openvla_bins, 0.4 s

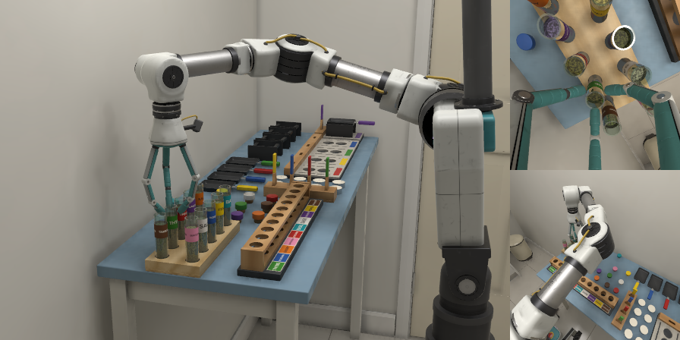R -184 81 1459, 0 96 29, 24 28 -93, 32, tips 0 -22 200, 19 11 200, -19 11 200. Base. Camera 1467, 0 -96 -29

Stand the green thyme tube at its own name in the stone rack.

128 131 129 128 128 128 10 128 140 124 113 119 122 143 119 122 128 128 128
